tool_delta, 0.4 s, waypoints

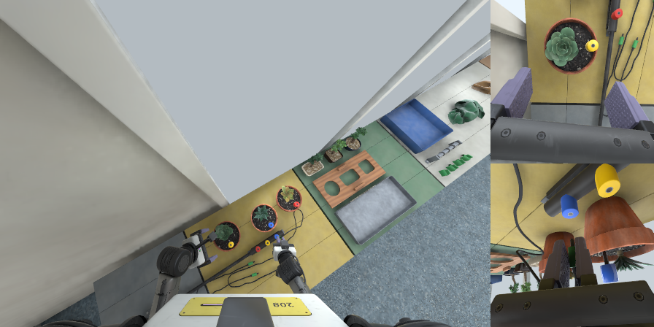R 174 897 -64, 0 85 53, -100 -2 3, 12. L -150 729 -64, 38 91 17, 39 1 -92, 94. Base. Head 0 69. Camera 1022, 0 93 36, 100 0 0

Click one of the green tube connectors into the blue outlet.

R513503521501493497488 L500500500500500500500 B500500500
